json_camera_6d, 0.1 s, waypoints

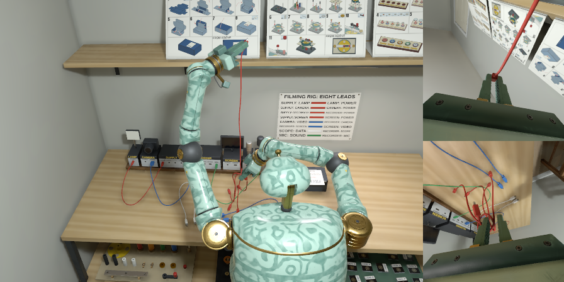R 136 153 1579, -50 60 62, -30 56 -78, 18. L 113 -345 1295, 75 -59 29, -56 -35 75, 11. Base. Camera 1262, -4 -82 -57
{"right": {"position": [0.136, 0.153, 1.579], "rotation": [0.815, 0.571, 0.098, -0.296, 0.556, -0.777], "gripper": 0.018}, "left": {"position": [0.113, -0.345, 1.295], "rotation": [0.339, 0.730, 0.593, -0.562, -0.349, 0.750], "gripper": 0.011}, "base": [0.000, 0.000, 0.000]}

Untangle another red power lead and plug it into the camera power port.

{"right": {"position": [0.135, 0.154, 1.580], "rotation": [0.813, 0.574, 0.092, -0.299, 0.549, -0.780], "gripper": 0.015}, "left": {"position": [0.114, -0.345, 1.296], "rotation": [0.334, 0.736, 0.589, -0.559, -0.348, 0.752], "gripper": 0.000}, "base": [0.000, 0.000, 0.000]}
